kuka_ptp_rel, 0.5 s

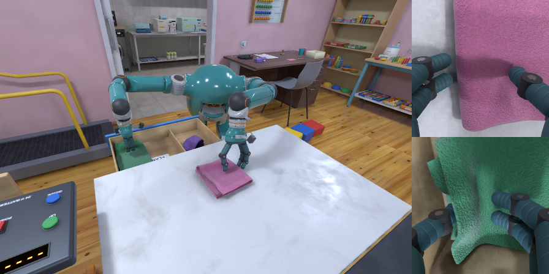R joints 115 93 -72 91 98 -99 -4, 536 -430 691, -15 -8 -98, 86 48 -17, 29, tips 0 -27 146, 12 19 147, -12 19 147. L joints 142 35 -83 45 -91 82 -16, 772 55 792, 36 -2 -93, 51 -83 22, 59, tips 0 39 146, 12 -38 147, -12 -37 147. Torso joints 176. Base. Camera 1321 -59 1279, -83 1 -55, -1 100 3

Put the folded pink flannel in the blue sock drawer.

R: PTP_REL {A1 2.26, A2 10.94, A3 5.80, A4 8.08, A5 5.29, A6 -0.61, A7 -0.50}
R: GRIP(55.8)
R: SET_thumb({thumb_x 0.0, thumb_y 0.1, thumb_z 0.2})
R: SET_index({index_x 0.0, index_y 3.8, index_z 0.2})
R: SET_middle({middle_x 0.0, middle_y 4.1, middle_z 0.3})
L: PTP_REL {A1 -0.60, A2 -1.14, A3 -0.13, A4 -1.45, A5 -0.22, A6 -0.72, A7 -0.39}
L: GRIP(42.5)
L: SET_thumb({thumb_x 0.0, thumb_y -6.8, thumb_z 0.1})
L: SET_index({index_x 0.0, index_y 6.5, index_z 0.1})
L: SET_middle({middle_x 0.0, middle_y 4.9, middle_z -0.1})
